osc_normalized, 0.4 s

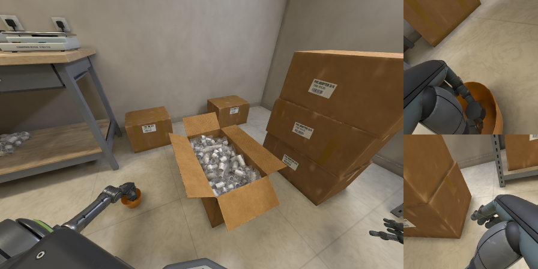R 626 -567 323, 51 59 -63, 67 -73 -15, 114, tips 18 -13 147, 25 124 148, 5 125 149, -15 125 145, -33 123 122. L 445 671 62, 2 -2 -100, -86 -50 0, 16, tips 18 -32 147, 18 -78 149, 8 -53 74, -12 -51 67, -26 -49 60. Camera 134 33 954, 76 31 -57, 37 -93 0

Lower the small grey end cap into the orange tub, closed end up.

[0.000, 0.000, 0.000, 0.000, 0.000, 0.000, -1.00, 0.000, 0.000, 0.000, 0.000, 0.000, 0.000, 0.000, 0.000, 0.000, 0.000, 0.000, 0.000, 0.000, 0.000, 0.000, 0.002, -0.001, -0.097, 0.000, 0.000, 0.000, 1.00, 0.000, 0.000, 0.000, 0.000, 0.000, 0.000, 0.000, 0.000, 0.000, 0.000, 0.000, 0.000, 0.000, 0.000, 0.000]
